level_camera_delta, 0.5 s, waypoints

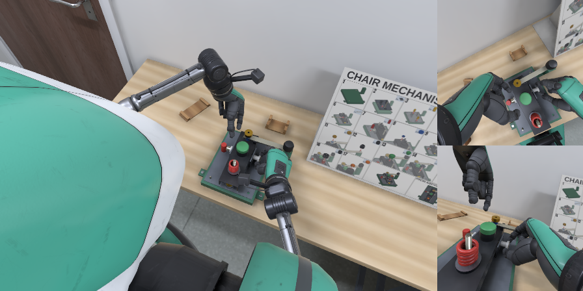R 116 793 458, -28 81 52, 43 -37 82, 6, tips 16 32 124, 16 62 125, 7 45 63, -10 43 56, -22 42 51. L 41 709 510, 4 84 -55, -36 -50 -79, 28, tips 15 -17 124, 15 -77 125, 6 -43 74, -10 -40 66, -21 -39 60. Base. Camera 1664, -1 84 54, 100 1 0

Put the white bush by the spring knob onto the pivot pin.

R498500500500500500494t501511497i502489497m500500500r500500500l500500500 L500500500500500500501t500500500i500500500m499500499r500500500l500500500 B500500500
